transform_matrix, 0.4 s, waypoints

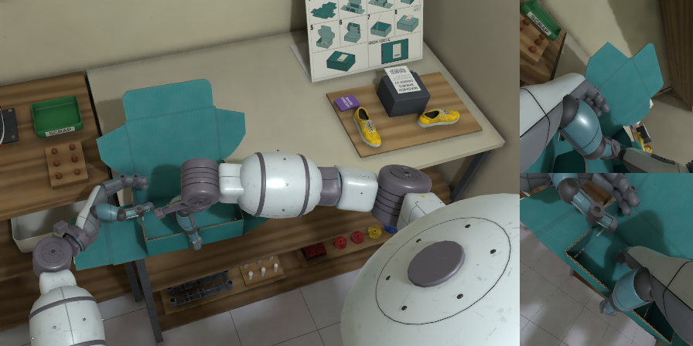R 627 142 843, -41 -5 -91, 91 10 -41, 95, tips 18 45 154, 30 159 130, 7 161 131. L 745 231 916, -5 -100 -3, -99 4 13, 61, tips 22 -17 153, 30 -98 154, 7 -99 154. Base. Camera -12 283 1995, 54 -26 -80, -35 -94 7
right matrix: -0.109 0.906 -0.409 0.627 0.994 0.098 -0.048 0.142 -0.004 -0.412 -0.911 0.843; gripper: 0.095; thumb: 0.018 0.045 0.154; index: 0.030 0.159 0.130; middle: 0.007 0.161 0.131
left matrix: 0.127 -0.991 -0.047 0.745 -0.031 0.043 -0.999 0.231 0.991 0.128 -0.025 0.916; gripper: 0.061; thumb: 0.022 -0.017 0.153; index: 0.030 -0.098 0.154; middle: 0.007 -0.099 0.154
base: 0.000 0.000 0.000

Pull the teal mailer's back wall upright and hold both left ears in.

right matrix: -0.106 0.871 -0.479 0.624 0.994 0.091 -0.055 0.141 -0.004 -0.482 -0.876 0.833; gripper: 0.091; thumb: 0.019 0.046 0.154; index: 0.030 0.160 0.130; middle: 0.007 0.157 0.136
left matrix: -0.043 -0.996 -0.083 0.714 -0.013 0.084 -0.996 0.234 0.999 -0.042 -0.017 0.894; gripper: 0.060; middle: 0.005 -0.097 0.154
